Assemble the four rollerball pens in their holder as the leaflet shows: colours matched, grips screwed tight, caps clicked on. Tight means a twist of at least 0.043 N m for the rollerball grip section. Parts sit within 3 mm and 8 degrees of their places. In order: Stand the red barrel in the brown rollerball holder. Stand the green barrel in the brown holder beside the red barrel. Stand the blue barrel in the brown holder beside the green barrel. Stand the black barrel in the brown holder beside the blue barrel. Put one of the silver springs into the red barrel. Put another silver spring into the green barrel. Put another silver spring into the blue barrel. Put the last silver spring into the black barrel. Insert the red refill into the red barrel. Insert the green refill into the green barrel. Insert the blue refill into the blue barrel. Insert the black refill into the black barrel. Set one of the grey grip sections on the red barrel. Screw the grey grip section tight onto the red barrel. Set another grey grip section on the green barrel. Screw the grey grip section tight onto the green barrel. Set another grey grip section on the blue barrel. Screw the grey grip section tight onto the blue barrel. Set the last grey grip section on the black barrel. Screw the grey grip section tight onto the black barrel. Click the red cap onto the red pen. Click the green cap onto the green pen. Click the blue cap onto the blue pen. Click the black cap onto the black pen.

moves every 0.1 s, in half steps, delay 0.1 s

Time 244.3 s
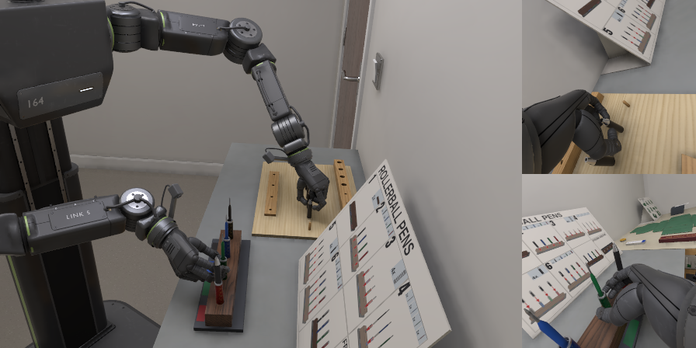C528 R482638414583553517520500402018t512524604i520555605m505555605r491534556l482533550e374608397 L532645480500600500429500570004t514473590i515448592m506464562r492466555l482468550e486557549

Rt500504500i500496500m500496500 Li501505500
Rt500504500m500496500 Lt500499500i501505500
Rt500504500i500496500m500496500 Lt500498500i500501500
Rt500504500i500496500m500496500 Lt500500499i500502498
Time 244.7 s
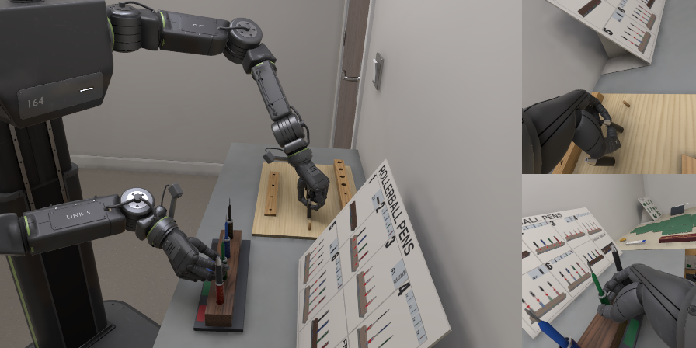C528 R482638414583553517520500402012t513527605i520552605m505551605r491534556l482533550e374608397 L532645480500600500429500570002t514473591i516451593m506464562r492466555l482468550e486557549

Rt500499500i500496500m500501500 Lt501498498i501504497m500500498r500500498l501499498
Rt500501500i500499501m500499500 Lt501497498i501505497m500500497
Rt501506498i499499500m500498499r500500499 Lt501495498i501506498r500500497
Rt501512496i499498498m500495498r500500497l501500498 Lm500500497l500500498
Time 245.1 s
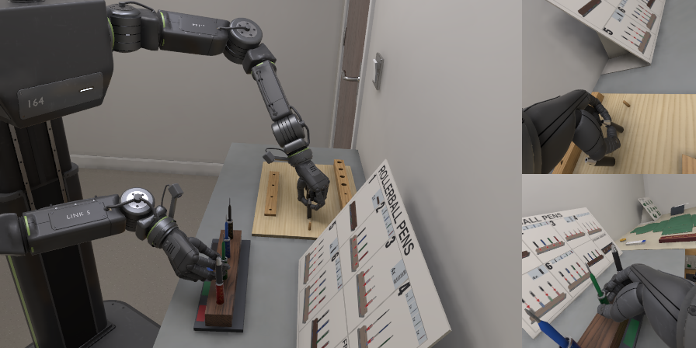C528 R482638414583553517520500402010t513528605i520551606m505551605r491534555l482533550e374608397 L532645480500600500429500570002t515472590i516452592m506464559r492466553l482467548e486557549

Rt501511497i499497498 Lm500500497r500500498
Ri499496498m500494498 Lr500500498l500500498
Rr500500498l501500498 Lm500500497r500500498l500499498
Rr500500498 Lr500500498
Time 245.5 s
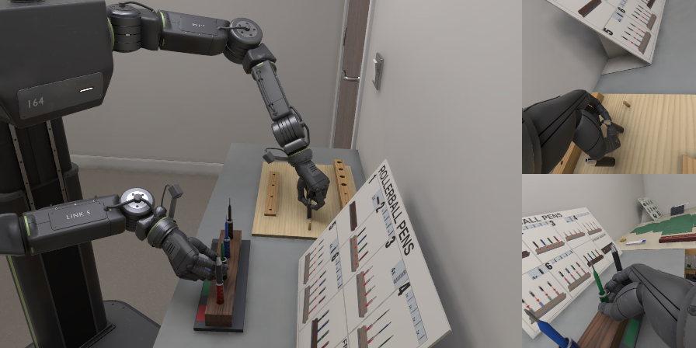C528 R482638414583553517520500402009t513529604i519551605m506550605r491533552l482533547e374608397 L532645480500600500429500570002t515472590i515452592m506464556r492466551l482466545e486557549

Rr500500498l501500498
Lt500496498m500499498r500499498l500499498
Rt500509497i500496499r500500498l500500498 L496496500
R496498500 L498486500
R494498500 L496472498
Rr500501498l500501499 L494454494500496500500m500499499r500499499
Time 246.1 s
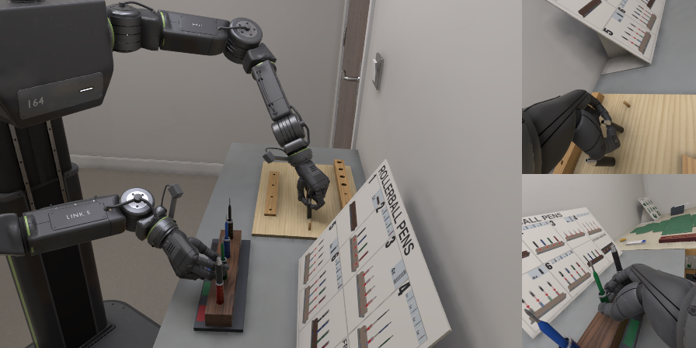C528 R482638414583553517520500402009t513529604i520550605m506550605r492533550l482533545e374608396 L532644480500600500429500570002t515472590i515452592m506463553r492465548l482465543e486556549

R492498498 L485444487500494500500
L470440466500488500500
L453444442500484500500e507488484
L442448423500480500500e512488469
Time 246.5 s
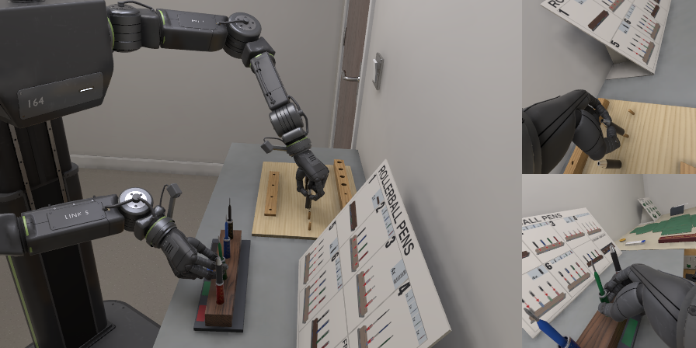C528 R481638414583553517520500402009t513529604i520551605m506551606r492534548l482534544e373608396 L529635476500600500425500567002t515472590i516452592m506462553r492464548l482465543e485553551

L435450413500480500500
L431452409500478500500
L429452410500478500500
L429454410500478500500
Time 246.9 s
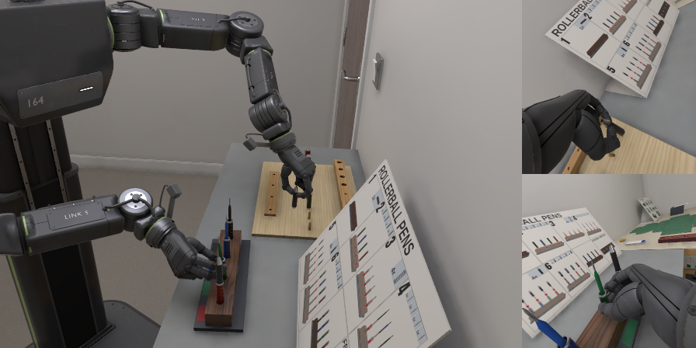C528 R481638414583553517520500402009t513529604i520551605m506550606r492534548l482534544e373608396 L518626461500600500417500556002t515472590i516453592m506462553r492464548l482465543e488552542

L429454412500478500500e517488413
L429454412502478500500
L429452410502478500500
L429452410500478500500e504468388
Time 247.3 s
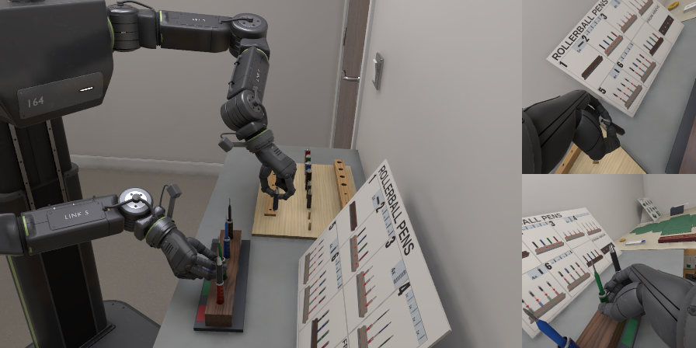C528 R481638414583553517520500402009t513529604i520551605m506550606r492534548l482534544e373608396 L506619446500600500410500544002t515472590i516453592m506462553r492464548l482465543e491550526

Re506496498 L429454410500478500500e494444378
L431454411500480500500e483424373
L431452413502480500500e469416369
L436456419500480500500t501495499i501506497r499499499e457422376
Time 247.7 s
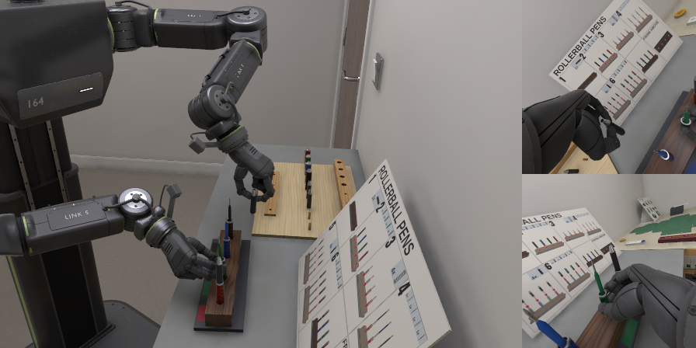C528 R481638414583553517520500402009t513529604i520551605m506550606r492534548l482534544e373607396 L494611430499600500405499532002t515472590i516453592m506462553r492464548l482465543e488539504

L442462427500482500500e452432392
L453478440500484500500e453450412
L464492454500488500500
L477506473
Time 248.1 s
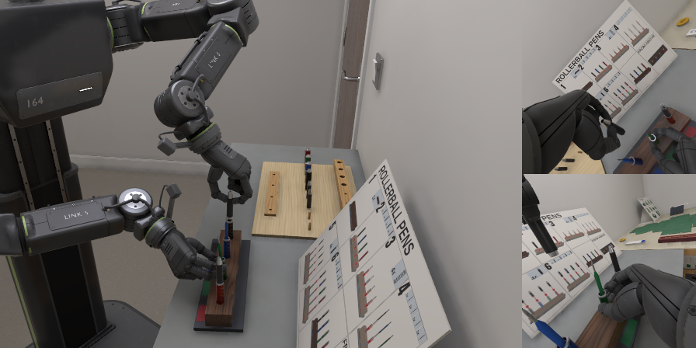C528 R481638414583553517520500402009t513529604i520551605m506550605r492534548l482534544e373607396 L485605417499600500402499522002t515472590i515453592m506462553r491464547l482465543e481529488

L487512489500496500500
L494512498
hold
L498502500
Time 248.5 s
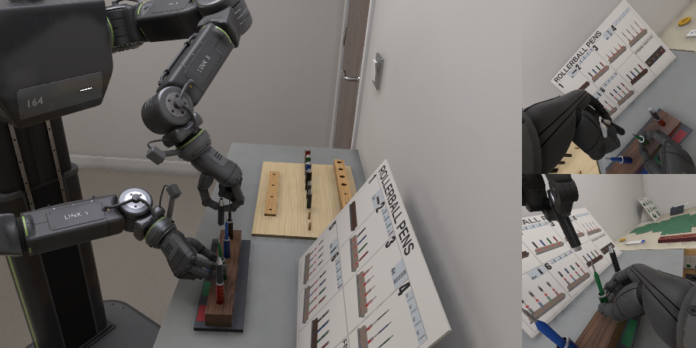C528 R481638414583553517520500402009t513529604i520551605m506550605r492534548l482534544e373607396 L483607414499600500402499519002t515472590i515453592m506462553r491464547l482465543e479531485

hold
hold
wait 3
L500498504
hold
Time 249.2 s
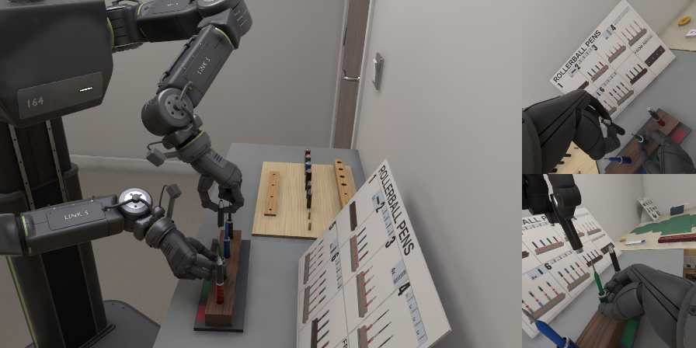C528 R481638414583553517520500402009t513529604i520551605m506550605r492534548l482534544e373607396 L483607414499600500402499519002t515472590i515453592m506462553r491464547l482465543e479531485

hold
hold
hold
Rt501514496i499494498m499492496r500501499l500501499 L494506498500500498500t501492496i502508495m500500501
Rt502517494i499492498m499490495 L492512494t501490495i502510494
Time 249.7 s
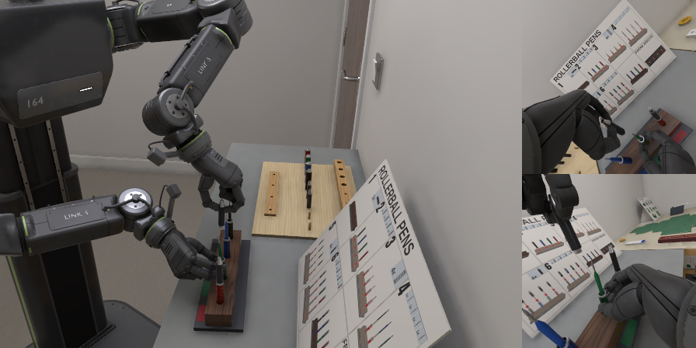C528 R481638414583553517520500402008t513529604i520550605m505550605r492535548l482534543e373607396 L483608414500600500402500519002t515472590i516453592m506462553r491464547l482465543e479531485

Ri499492497 L492516492500500496500
Rt502518493r500501499 L492514492i501511493
L494516496m500500499
L496520498500500496500
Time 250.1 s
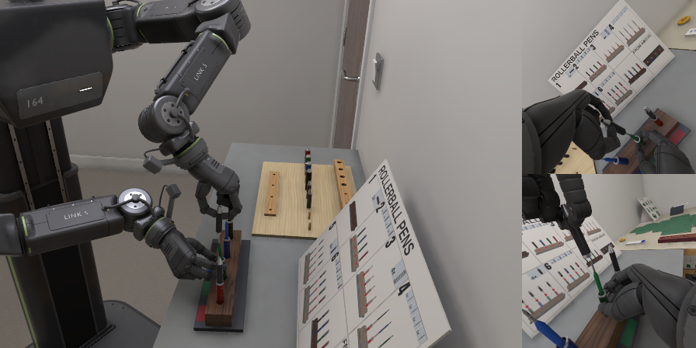C528 R481638414583553517520500402008t513529604i520550605m505549605r492535547l482535543e373607396 L482611413501600500402501519002t515472590i516453592m506462553r491464547l482465543e478533483

Rt501512496i499495498m500494497 L498534502
L500546504502500494500e493526482
L500556506502500492500e491532478
L500556504502500492500e491530482
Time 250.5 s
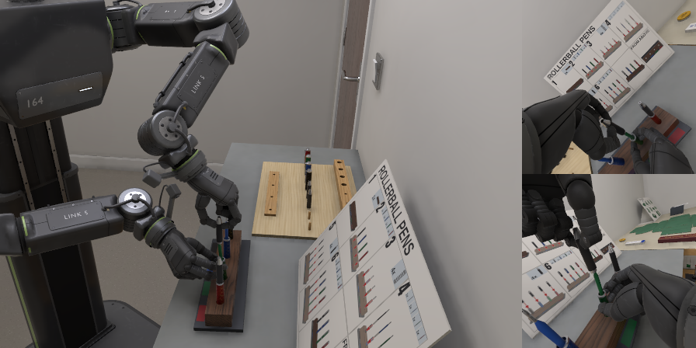C528 R481638414583553517520500402008t513529604i521550605m505549605r492536547l482535543e373607396 L482618413504600501402504519002t515472590i515453592m506462552r491464547l482465543e477537480

L498546504500500494500
L498532504500500496500
L498520504500500496500
L498514504
